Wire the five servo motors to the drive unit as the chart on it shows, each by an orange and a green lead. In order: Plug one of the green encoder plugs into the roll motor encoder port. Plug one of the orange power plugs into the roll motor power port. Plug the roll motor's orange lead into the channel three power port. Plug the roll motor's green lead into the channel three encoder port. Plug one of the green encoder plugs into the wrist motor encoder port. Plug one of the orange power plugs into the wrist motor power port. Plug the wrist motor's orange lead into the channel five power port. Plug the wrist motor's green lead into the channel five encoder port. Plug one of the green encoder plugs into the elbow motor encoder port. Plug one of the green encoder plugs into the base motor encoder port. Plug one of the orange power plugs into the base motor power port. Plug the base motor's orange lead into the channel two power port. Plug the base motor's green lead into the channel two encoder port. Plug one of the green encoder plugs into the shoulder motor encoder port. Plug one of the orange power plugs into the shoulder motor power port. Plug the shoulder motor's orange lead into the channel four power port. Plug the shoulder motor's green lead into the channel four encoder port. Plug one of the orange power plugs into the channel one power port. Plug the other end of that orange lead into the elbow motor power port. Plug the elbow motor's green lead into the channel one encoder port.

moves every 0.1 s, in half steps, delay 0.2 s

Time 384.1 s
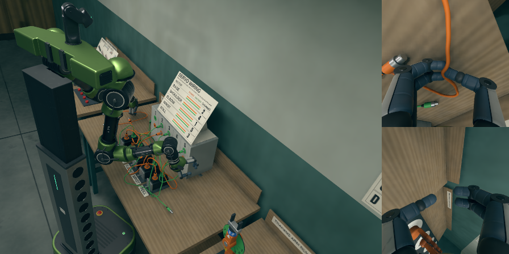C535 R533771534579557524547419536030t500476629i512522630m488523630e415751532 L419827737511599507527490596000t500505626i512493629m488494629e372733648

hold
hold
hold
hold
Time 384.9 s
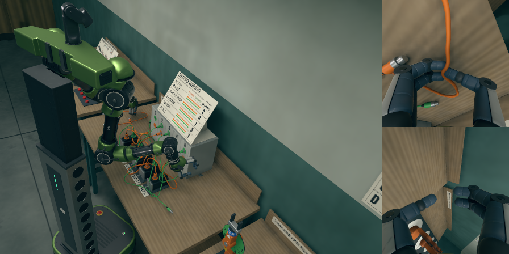C535 R533771534579557524547419536030t500476629i512522630m488523630e415751532 L419827737511599507527490596000t500505626i512493629m488494629e372733648

hold
hold
hold
hold
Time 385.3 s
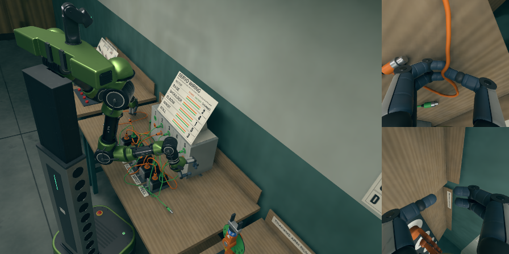C535 R533771534579557524547419536030t500476629i512522630m488523630e415751532 L419827737511599507527490596000t500505626i512493629m488494629e372733648

hold
hold
hold
hold
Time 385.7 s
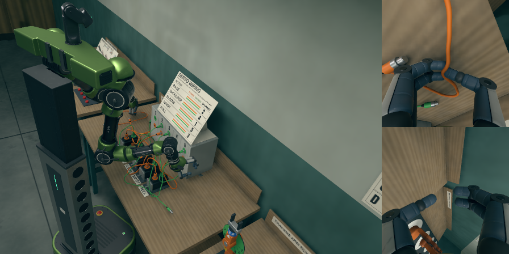C535 R533771534579557524547419536030t500476629i512522630m488523630e415751532 L419827737511599507527490596000t500505626i512493629m488494629e372733648

hold
hold
hold
hold
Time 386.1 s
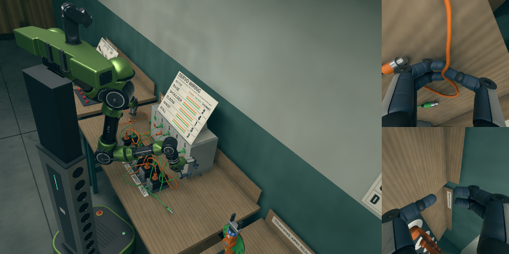C535 R533771534579557524547419536030t500476629i512522630m488523630e415751532 L419827737511599507527490596000t500505626i512493629m488494629e372733648

hold
hold
hold
hold
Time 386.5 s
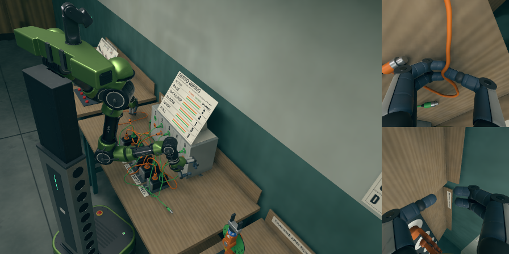C535 R533771534579557524547419536030t500476629i512522630m488523630e415751532 L419827737511599507527490596000t500505626i512493629m488494629e372733648

hold
hold
hold
hold
